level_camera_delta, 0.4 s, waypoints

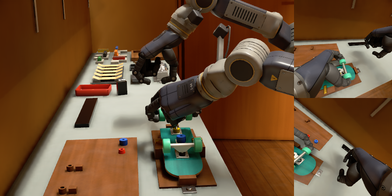R 15 237 1015, 0 100 0, -100 0 -3, 13, tips 17 27 106, 17 67 107, 7 43 74, -10 40 66, -22 39 59. L 55 268 879, -1 71 71, 100 0 2, 68, tips 15 -6 124, 24 -89 125, 6 -90 126, -10 -43 56, -22 -42 51. Base. Camera 331, -1 26 97, 100 3 0

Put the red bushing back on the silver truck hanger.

R500500499500501500499t500501500i500500500m500501499r500500500l500500500 L500506500501498500485t501488500i500506500m499505500r500500500l501501501 B500500500
